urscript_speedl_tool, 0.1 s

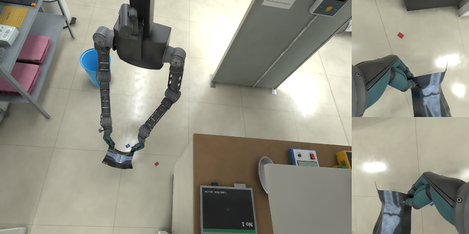R -272 1685 490, 51 47 -72, -57 81 13, 0, tips 15 40 124, 21 50 126, 4 49 125, -13 47 122. L -99 1686 460, -77 48 -43, -57 -81 12, 0, tips 16 -40 124, 22 -50 125, 4 -51 126, -12 -47 121. Base. Camera 1910, 13 90 42, 99 -15 0

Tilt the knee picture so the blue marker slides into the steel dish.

speedl(in_tool([-0.033, 0.077, 0.045, 0.00, 0.00, 0.00]), a=5) # right
rq_move(254) # right
set_thumb([0.000, 0.000, 0.000]) # right
set_index([0.000, 0.000, 0.000]) # right
set_middle([0.000, 0.000, 0.000]) # right
set_ring([0.000, 0.000, 0.000]) # right
speedl(in_tool([-0.030, -0.072, 0.043, 0.00, 0.00, 0.00]), a=5) # left
rq_move(255) # left
set_thumb([0.000, 0.000, 0.000]) # left
set_index([0.000, 0.000, 0.000]) # left
set_middle([0.000, 0.000, 0.000]) # left
set_ring([0.000, 0.000, 0.000]) # left
set_base([0.000, 0.000, 0.00])
